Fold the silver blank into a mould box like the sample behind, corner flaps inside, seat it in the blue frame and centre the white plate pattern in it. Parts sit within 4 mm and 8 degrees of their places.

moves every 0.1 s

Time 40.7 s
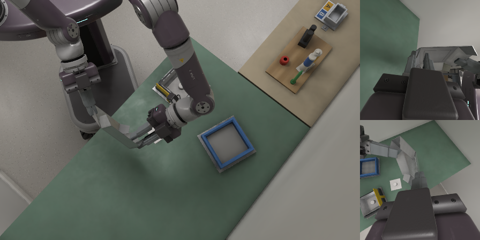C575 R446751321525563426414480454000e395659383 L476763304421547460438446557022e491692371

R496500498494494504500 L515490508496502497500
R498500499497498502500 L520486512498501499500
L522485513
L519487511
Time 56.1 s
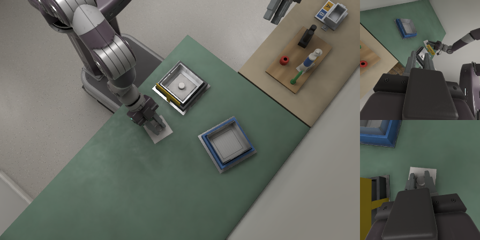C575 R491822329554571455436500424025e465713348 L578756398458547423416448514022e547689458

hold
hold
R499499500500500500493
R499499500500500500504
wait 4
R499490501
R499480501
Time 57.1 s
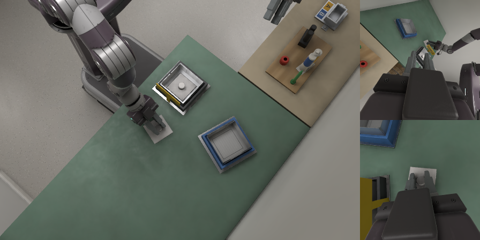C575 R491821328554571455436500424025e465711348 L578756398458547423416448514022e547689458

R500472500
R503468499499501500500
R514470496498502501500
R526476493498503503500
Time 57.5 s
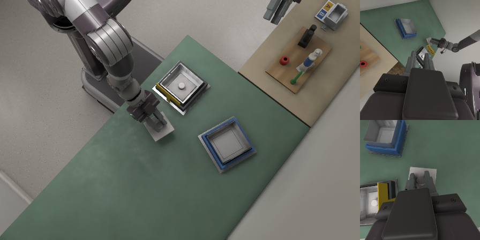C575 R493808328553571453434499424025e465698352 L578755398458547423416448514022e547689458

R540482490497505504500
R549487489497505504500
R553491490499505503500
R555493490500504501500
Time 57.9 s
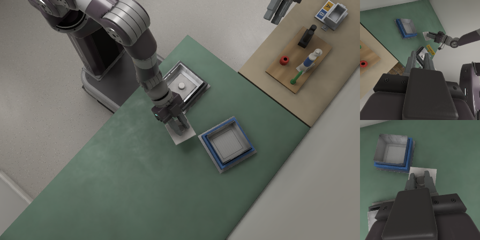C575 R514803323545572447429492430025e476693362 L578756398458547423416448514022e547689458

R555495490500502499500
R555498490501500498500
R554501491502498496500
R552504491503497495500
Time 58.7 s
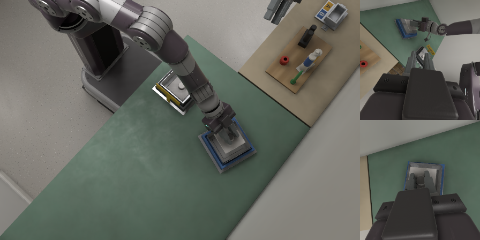C575 R552805316551571451430500428025e487707364 L578756398458547423416448514022e546689458

hold
R498500499
hold
hold
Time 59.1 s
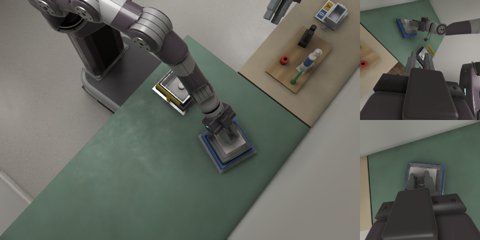C575 R552805316551571451431500428025e487708364 L578756398458547423416448514022e547689458

hold
hold
R498507499
R498516499
R498522498500501499500
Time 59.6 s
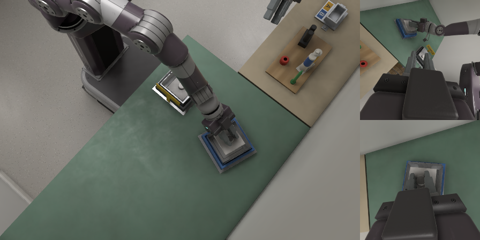C575 R552809315551571451431500428025e488711364 L578756398458547423416448514022e546689458

R498524498
R498523499499500499500
R498519499
R498513500
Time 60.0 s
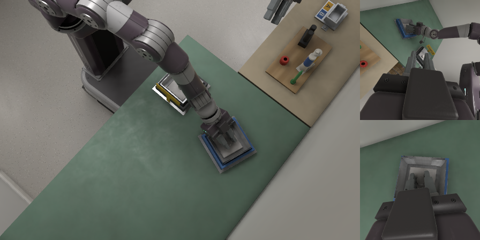C575 R552818315551570450430500428025e489721363 L578756398458547423416448514022e546689458

R498508500
hold
R498501501500500500517
hold
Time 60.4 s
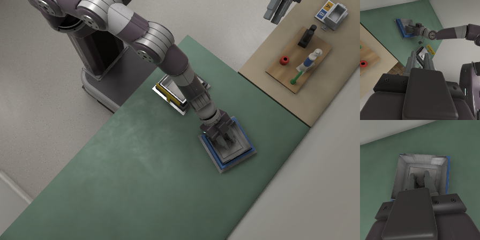C575 R552821315552569450430500428029e489723363 L578756398458547423416448514022e547689458

hold
hold
hold
hold
R497491502
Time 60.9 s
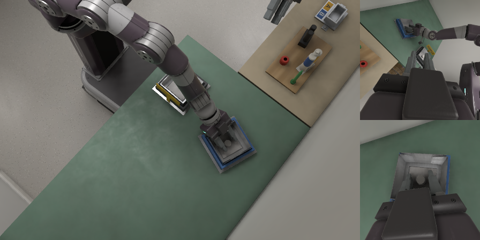C575 R552822315551570450430500428042e489723363 L578756398458547423416448514022e546689458

R495483503
R493477505
R492473506500500500504
R490471508
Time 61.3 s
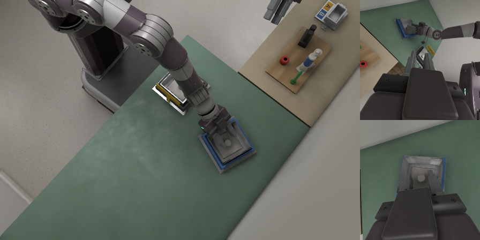C575 R550813317552570450430500428046e488713364 L578756398457547423416448514022e547689458

R488470510500501500505
R484470515
R480468519500500500505
R477468521
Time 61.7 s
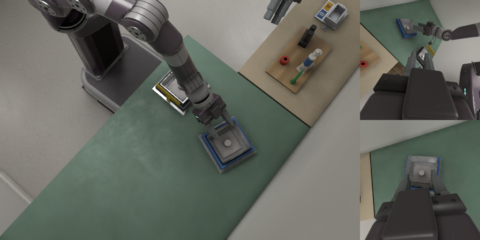C575 R544801322551569450430500429056e484698368 L578756398457547423416448514022e547689458

R476468521501500500504
R479472518
R483478514
R490488508
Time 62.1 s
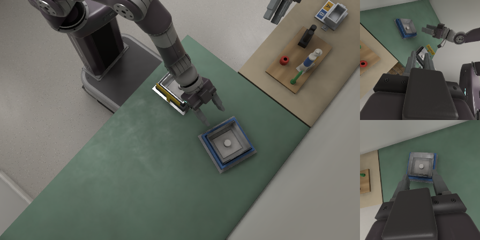C575 R535788331552570450430501428060e478684373 L578755398457547423416448514022e547689458

hold
R499499500
hold
hold
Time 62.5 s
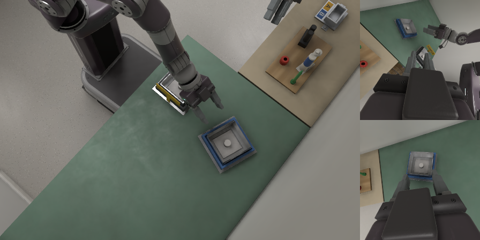C575 R534787332552570450430501428060e477683374 L578756398457547423416448514022e547689458

hold
hold
hold
hold
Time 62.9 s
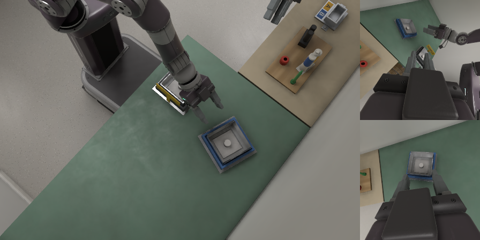C575 R534787332552570450430501428060e477683374 L578756398458547423416448514022e547689458

hold
hold
hold
hold
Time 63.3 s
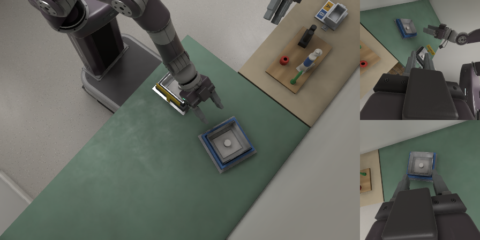C575 R534787332552570450430501428060e477683374 L578756398458547423416448514022e547689458

hold
hold
hold
hold
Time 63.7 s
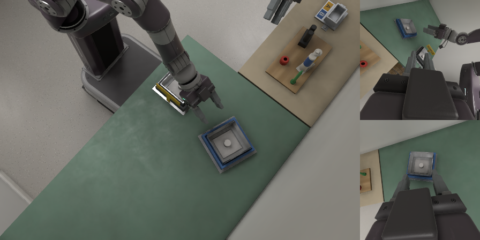C575 R534787332552570450430501428060e477683374 L578756398458547423416448514022e547689458

done
